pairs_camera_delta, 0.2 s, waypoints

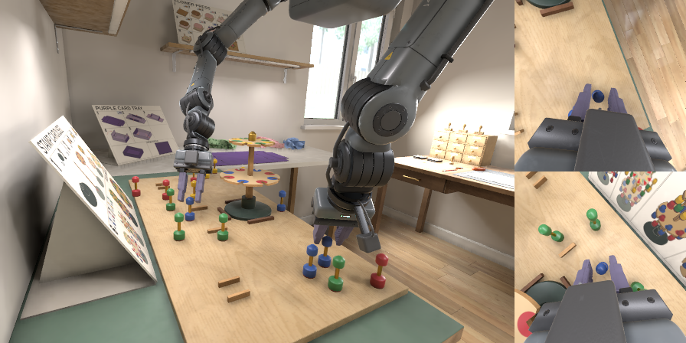R -176 67 712, -6 95 -30, -100 -6 -1, 33. L 143 130 552, -5 69 73, 100 7 1, 34. Base. Camera 335, 6 -97 -25

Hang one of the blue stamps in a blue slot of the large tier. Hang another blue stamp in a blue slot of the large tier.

R: position x=+0 y=-5 z=-1 rotation rx=+0.5 ry=-0.2 rz=-0.1 grip=-33 | L: position x=-1 y=-3 z=-1 rotation rx=-0.2 ry=-0.6 rz=-0.4 grip=-34 | base forward=+0 left=+0 turn_left=+0.0
